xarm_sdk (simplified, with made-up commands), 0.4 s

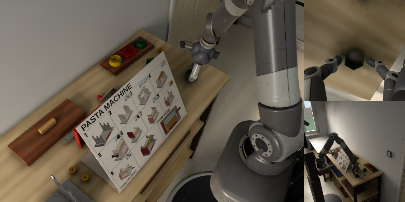R 427 -332 43, 16 1 -99, 27 -96 3, 64, tips 0 -45 176, 30 124 157, 0 43 178, -30 122 159. Base. Camera 199 518 915, 27 -55 -79, -86 -50 5
arm.set_servo_cartesian([427.0, -332.1, 42.9, 178.1, -9.1, 15.8])
arm.set_gripper_position(356)
arm.move_thumb(0.0, -44.6, 175.6)
arm.move_index(30.3, 124.5, 157.2)
arm.move_middle(0.0, 42.6, 178.1)
arm.move_ring(-30.3, 122.5, 159.0)
base.move(0.0, 0.0, 0.0)

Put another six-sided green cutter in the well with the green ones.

arm.set_servo_cartesian([426.9, -332.0, 41.6, 178.1, -9.2, 15.8])
arm.set_gripper_position(297)
arm.move_thumb(0.0, -39.6, 175.6)
arm.move_index(30.3, 123.6, 158.3)
arm.move_middle(0.0, 37.5, 178.1)
arm.move_ring(-30.3, 124.5, 157.0)
base.move(0.1, 0.0, 0.0)
